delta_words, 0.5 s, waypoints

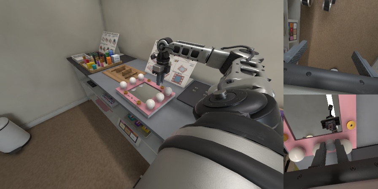R 112 314 500, 0 100 0, 70 0 72, 23. L -320 36 -61, 0 100 0, -68 0 -74, 110. Base. Head -48 39. Camera 432, 0 63 77, 100 0 0

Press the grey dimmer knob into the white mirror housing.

R left 156 down 13 near 43 tipaway 0 close 23 L right 0 B500500500
